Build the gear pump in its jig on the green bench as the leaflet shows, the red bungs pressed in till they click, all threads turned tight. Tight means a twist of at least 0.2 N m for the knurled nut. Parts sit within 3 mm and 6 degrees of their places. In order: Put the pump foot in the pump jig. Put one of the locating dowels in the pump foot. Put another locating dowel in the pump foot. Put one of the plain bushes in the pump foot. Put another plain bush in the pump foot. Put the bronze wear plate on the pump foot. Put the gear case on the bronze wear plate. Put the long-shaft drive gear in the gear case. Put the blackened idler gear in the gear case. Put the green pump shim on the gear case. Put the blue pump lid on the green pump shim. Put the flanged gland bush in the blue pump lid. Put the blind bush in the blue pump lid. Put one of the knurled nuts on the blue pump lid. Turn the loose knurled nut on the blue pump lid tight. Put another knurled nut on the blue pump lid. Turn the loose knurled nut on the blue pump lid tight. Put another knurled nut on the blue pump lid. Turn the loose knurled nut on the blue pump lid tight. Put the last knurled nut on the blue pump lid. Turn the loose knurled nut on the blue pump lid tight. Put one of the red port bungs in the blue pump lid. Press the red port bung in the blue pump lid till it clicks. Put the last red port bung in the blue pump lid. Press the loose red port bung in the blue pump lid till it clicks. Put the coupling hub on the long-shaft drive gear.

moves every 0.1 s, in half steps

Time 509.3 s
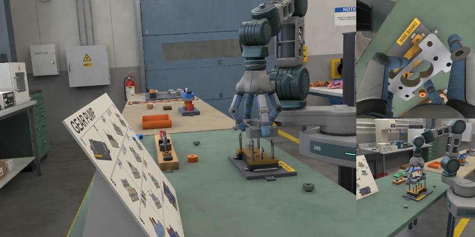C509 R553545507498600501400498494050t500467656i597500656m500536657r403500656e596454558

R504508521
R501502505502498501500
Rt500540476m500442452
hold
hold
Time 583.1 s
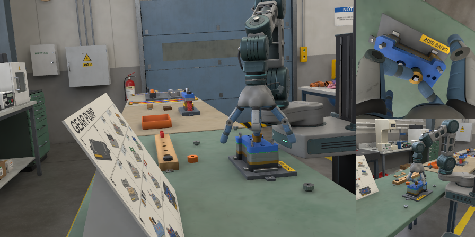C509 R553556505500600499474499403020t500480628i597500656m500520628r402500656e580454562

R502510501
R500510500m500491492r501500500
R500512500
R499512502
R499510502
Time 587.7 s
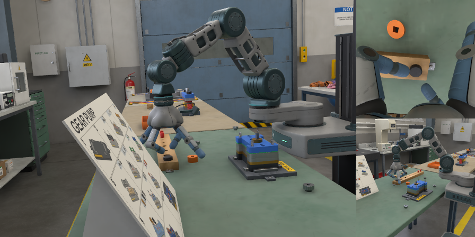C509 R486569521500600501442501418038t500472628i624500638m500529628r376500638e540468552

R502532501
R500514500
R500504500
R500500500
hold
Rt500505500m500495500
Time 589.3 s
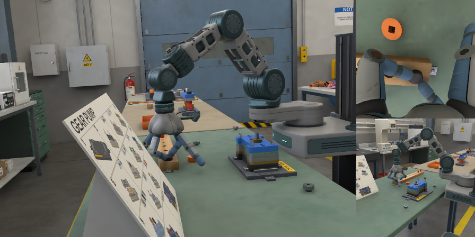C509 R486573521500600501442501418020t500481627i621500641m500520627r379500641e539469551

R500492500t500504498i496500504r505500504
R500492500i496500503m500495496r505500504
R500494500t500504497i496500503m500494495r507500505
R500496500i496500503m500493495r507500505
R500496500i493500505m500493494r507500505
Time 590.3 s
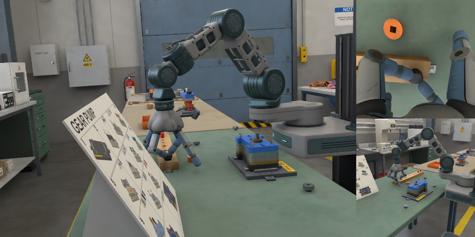C509 R486571521500600501442501418020t500481628i606500652m500520628r396500653e540469551

R504448500i498500501r505500503
R527426497i498500501m500491492r506500503
R552420494500504500500
R579432491500506500500i497500501
R597452489500508500500
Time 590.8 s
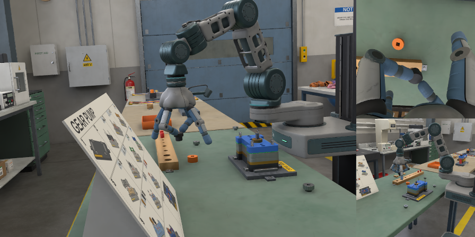C509 R499553519499600500440500420020t500481628i603500653m500520628r402500656e552460556

R607468488500508500500i497500502
R611476488500508500500i495500502
R614480488498508499500
R614482488499508497500i498500501
R612484487501508498500i499500501
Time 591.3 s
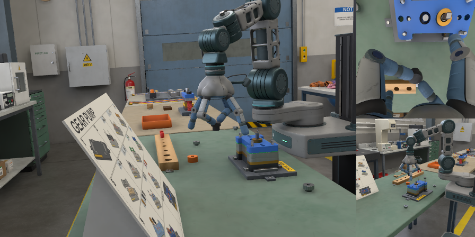C509 R528547516498600499434498425020t500481628i598500655m500520628r403500656e574454564

R612490487501508498500
R611504488500510500500
R601520490500508500500
R570534492501506498500i501500499
R534536497
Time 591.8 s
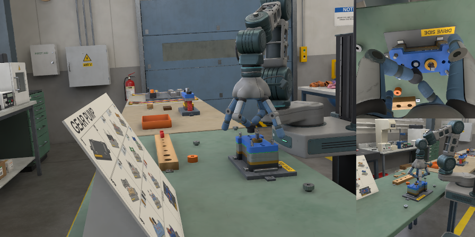C509 R552551514497600500429498430020t500481628i598500656m500520628r403500656e586455570

R512524500
Ri499500500
R500500500
hold
hold
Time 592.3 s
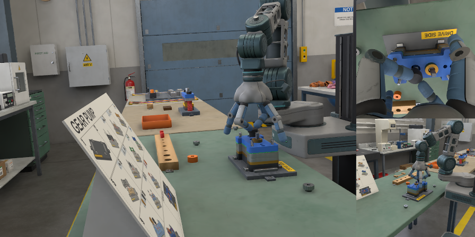C509 R552553514498600500429499430020t500481628i597500656m500520628r403500656e586455569

hold
R500502500497500501500
R501506498495500501500
R501508498
R502508501
R500510500
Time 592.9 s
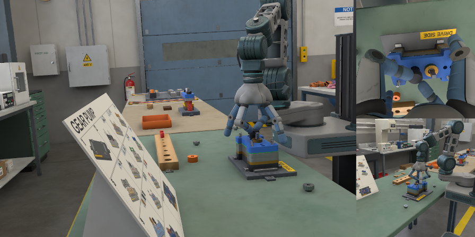C509 R552555513498600498429497430020t500481628i597500656m500520628r403500656e586455570

R500510500
R500510500
R500510500
R500510500
R500510500
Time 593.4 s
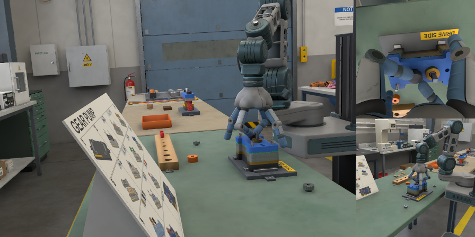C509 R552558513498600498429497430020t500481628i597500656m500520628r403500656e585455568

R500510500
R499510502
R499506502
R500500500
hold
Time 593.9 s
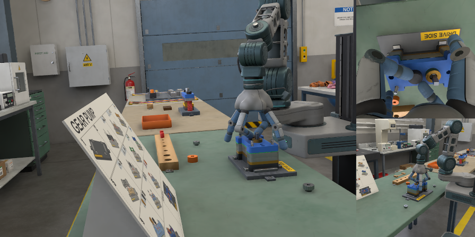C509 R552559513498600498429497430020t500481627i597500656m500520627r403500656e585455567

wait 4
R499500502t500504497m500493494
Rt500502499m500497498
Rt500499500m500501500
Rt500497500m500503500
Rt500494500m500506500
Rt500493500i512500494m500506500r488500494
Ri518500490r485500491
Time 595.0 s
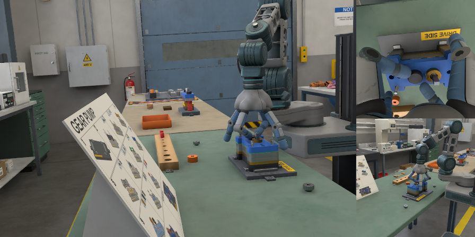C509 R552559513498600498429497430032t500474628i602500653m500525627r397500653e585455567

Rt500498500i518500489r485500491
R500498500i514500490r486500490
R501482498i511500491r487500490
R504464493i508500493
R506444485r494500495
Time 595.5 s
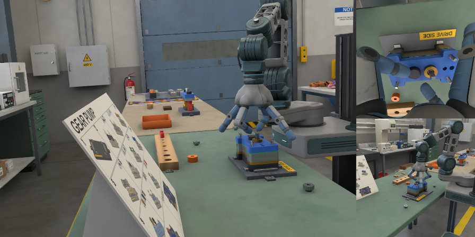C509 R553554513498600497429496430034t500473627i622500640m500526627r378500640e586455569

R508430475501500498500
R509426468504500498500
R511430465505500496500
R509450468
R507472476i501500500
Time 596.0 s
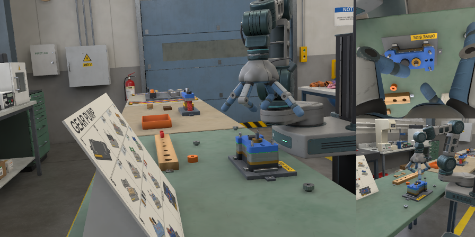C509 R555537505499600499429499430034t500473627i624500638m500526627r376500638e587455568

R503490488503500499500
hold
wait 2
Rm500500501
Rt500494509i496500503m500506509r503500503
Rt500477524i487500510m500524525r512500510
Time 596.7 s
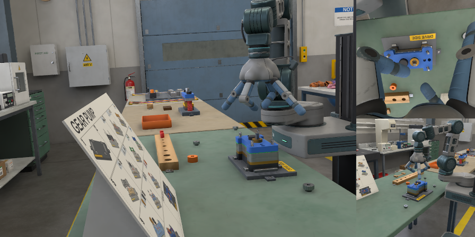C509 R555537504500600501429500429034t500473628i624500638m500527628r376500638e587455566

Rt500457530i477500516m500549531r523500516
Rt500444520i474500516m500557521r526500516
Rt500459507i480500511m500541508r520500511
Rt500477499m500526499
Rt500491498r505500502
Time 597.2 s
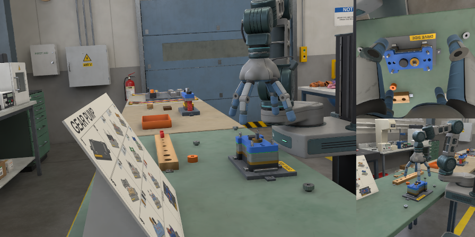C509 R555537504500600500429500429158t500411658i595500657m500588659r404500657e587455566

Rm500506499
R501500498500498500500t500503499i494500500m500496499r506500500
R506504485500488500500t500512500i488500500m500488500r512500500
R512508468500474500500t500512500i488500500r512500500
R517516447500458500500t500512500i489500500m500489500r511500500
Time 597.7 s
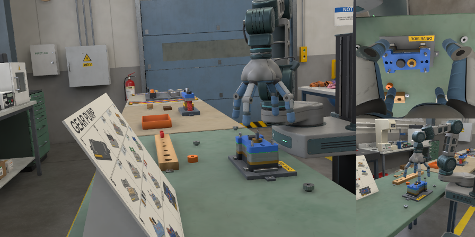C509 R557538501500600501436500423147t500418658i584500658m500584658r416500658e586455564

R522520434500446500500t500512500i489500500m500490500r511500500
R525522429500440500500t500512500i489500500m500490500r511500500
R525520426498438499500t500512500i489500500m500490500r511500500
R525520426498440499500t500512500i489500500m500490500r511500500
R525522426498440499500t500512500i489500500m500490500r511500500
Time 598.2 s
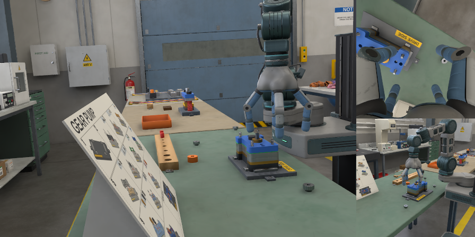C509 R563543482500600501484501401115t500436658i568500658m500570658r431500658e582455547

R526524427500440500500t500512500i489500500m500490500r511500500
R525526429500440500500t500512500i489500500m500490500r511500500
R524534428498440499500t500512500i489500500m500489500r511500500
R524544428497442501500t500512500i488500500m500489500r512500500
R522560439497450501500t500512500i488500500m500488500r512500500
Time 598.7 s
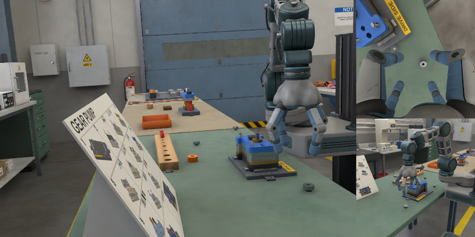C509 R569552463500600501539501408081t500454658i552500658m500555658r447500658e581460528

R518572453497460501500t500513500i488500500m500488500r512500500
R508564475498476499500t500513500i487500500m500487500r513500500
R501546491t500506499i487500499m500486499r513500499
R498524499t500505499i487500499m500486499r513500499
R499508502i497500499m500497499r503500499
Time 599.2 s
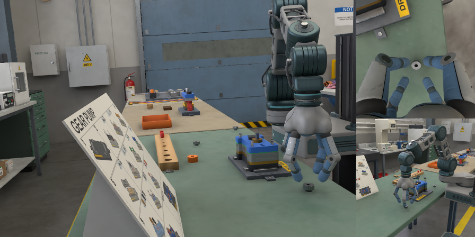C509 R572566456500600501556500417048t500469657i534500657m500536658r466500658e581465517

Rt500507499i494500498m500494498r506500498
Rt500499500i499500500m500499500r501500500
Rt500502499i492500498m500491498r508500498
R500502500t500498501i498500501m500498501r502500501
R502512501i501500500m500500501r499500500
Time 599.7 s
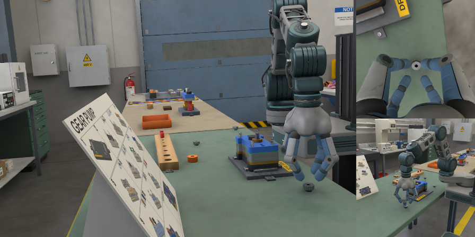C509 R572566456500600500556500417037t500473656i527500656m500529656r472500656e581465518

R503524499t500504499i495500498m500495498r505500498
R503532499t500501500i499500500m500498500r501500500
R502532501t500505498i492500498m500491497r508500498
R499524502t500497501i503500502m500502501r497500502
R499512502i503500502r497500502
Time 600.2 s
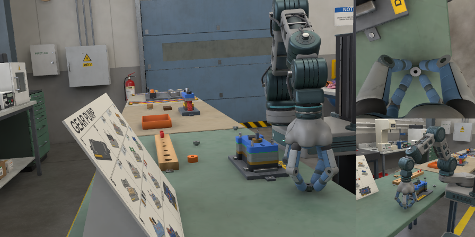C509 R572573456500600500556500417030t500475656i524500655m500524655r476500656e581467514

R500504500m500504502
hold
Rt500504500i496500500m500497501r505500500
Rm500496500
Rt500504500i495500500m500495500r505500500
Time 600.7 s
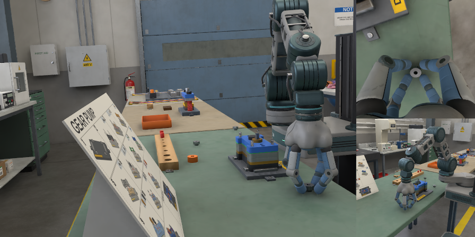C509 R572573456500600500556500417031t500475657i525500657m500526657r476500657e581467514

Rt500504500i495500500m500495500r505500500
Rt500504500i496500500m500495500r505500500
Rt500504500i495500500m500495500r505500500
Rt500504500i498500500m500495500r501500500
Rt500501500i497500499m500497499r503500499
Rt500505497i490500495m500491495r511500495
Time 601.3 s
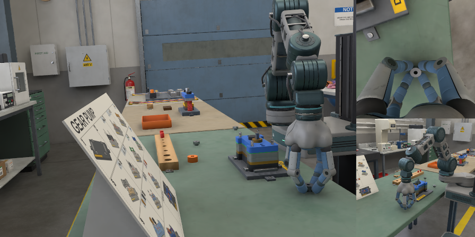C509 R572573456500600500556500417022t500479658i521500658m500521658r479500658e581467514

Rt500510494i484500491m500484491r518500491
Rt500511494i482500490m500482490r519500490
Rm500483491
hold
hold
R500476500
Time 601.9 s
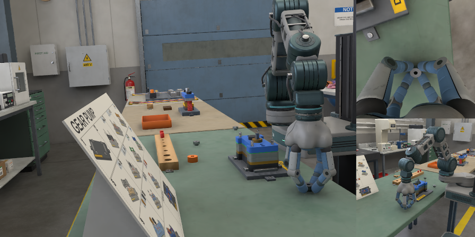C509 R572573456500600500556500417020t500481656i519500657m500519657r481500657e581467514

R499450502500498500500
R498426508500496500500
R493414517500490500500
R485416538500476500500
R476430560500462500500
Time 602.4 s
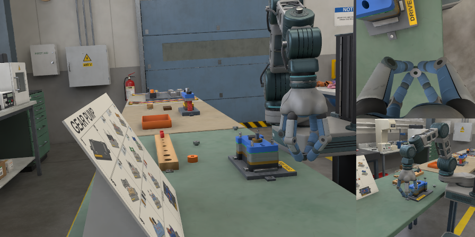C509 R570553461500600500566500425020t500481656i519500657m500519657r481500657e581461525

R468450579500452500500
R464464585500446500500
R462474589502442501500
R463480592503442499500
R463482592501442498500
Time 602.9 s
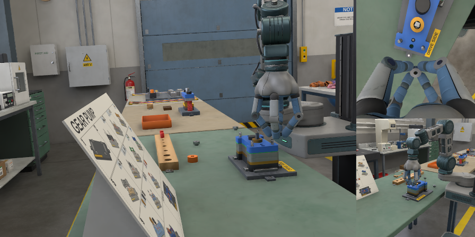C509 R560545485500600499594500466020t500481656i519500657m500519657r481500657e577455548

R462482593501442498500
R462480593500442500500
R463482592500442500500
R463484592501442498500
R463490592503442499500
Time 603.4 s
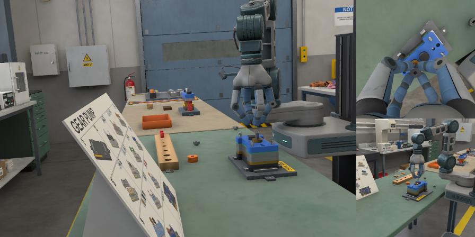C509 R550541509501600499598499519020t500481656i519500657m500519657r481500657e576454571

R462504589500442500500
R466520582500448500500
R477532556501464498500
R489534526502482501500
R496522507502494501500
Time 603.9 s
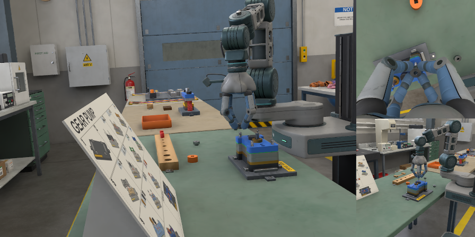C509 R544546524502600500587499550020t500481656i519500657m500519657r481500657e576454582

hold
hold
hold
hold
hold
R500502500t500509496i483500492r519500490
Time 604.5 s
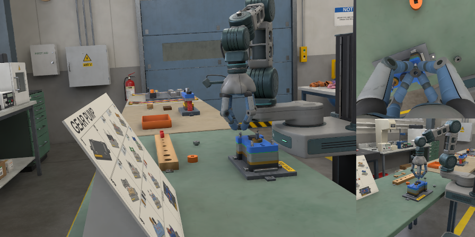C509 R544547524501600500587499550020t500481656i519500657m500519657r481500657e576454582

R503506499497500501500
R503508499
R502508501
R500510500
R500510500
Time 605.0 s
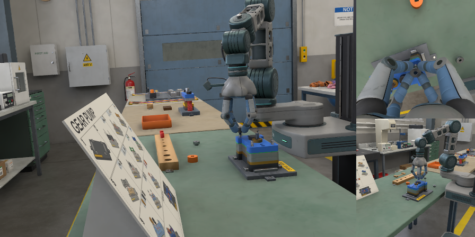C509 R544550524501600499587500550020t500480656i520500657m500519657r481500657e575454582

R500510500
R500510500
R500510500
R500510500
R500508500
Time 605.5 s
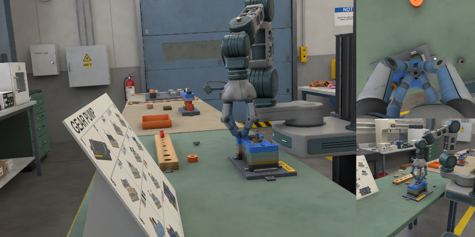C509 R544552524501600499587500550020t500480656i520500657m500519657r481500657e575454581

hold
hold
R500502500502548501500
R500500500503594502500t500508496i484500492m499485492r517500491
R500500500502614501500i485500492
R500500500502618501500t500508497m499486493
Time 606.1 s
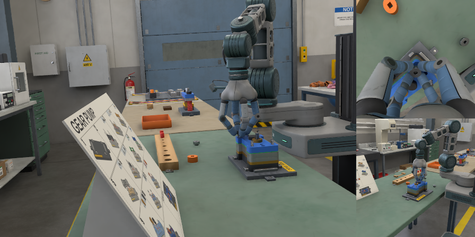C509 R544552524500600500600500498020t500480656i520500657m500519657r481500657e576454580

R500500500500618500500m499486493
R500500500500616500500i485499493m499486493r516499491
R500500500500616500500
R500500500500616500500e521502484
R500500500500616500500
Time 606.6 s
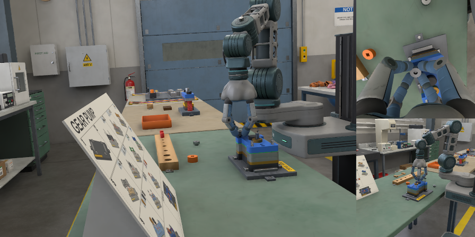C509 R544552524500600500547500412020t500480657i520500657m500519657r481500657e580455577

R500500500500616500500
R500500500500616500500
R500500500500616500500
R500500500500616500500
R500500500500616500500
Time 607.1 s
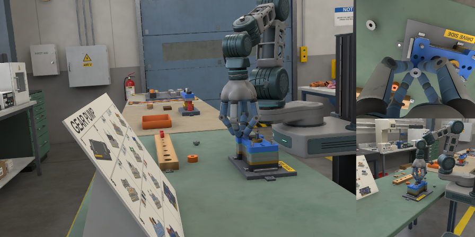C509 R544552524500600500445500416020t500480657i520500657m500519657r481500657e585455573

R500500500500616500500
R500500500502616501500
R500500500502616501500
R500500500499616502500
R500500500499616502500i486499493r516499492
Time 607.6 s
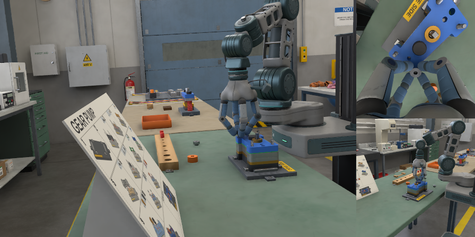C509 R544552524500600501400500497020t500480657i520500657m500519657r481500657e592455568

R500500500500616500500
R500500500500616500500
R500500500501616503500
R500500500502616501500
R498500499500616500500
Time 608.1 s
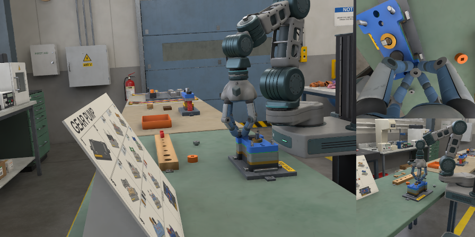C509 R544552524500600500458500591020t500480657i520500657m500519657r481500657e597455560

R498500499499616502500
R500500500501608503500t500506497i489499495m499490495r512499494
R498500499502568501500t500502499i496500498m500497498r504500498
R498500499500526500500t500499500i501500500m500501500r499500500
Rt500497500i503500500m500503500r497500500
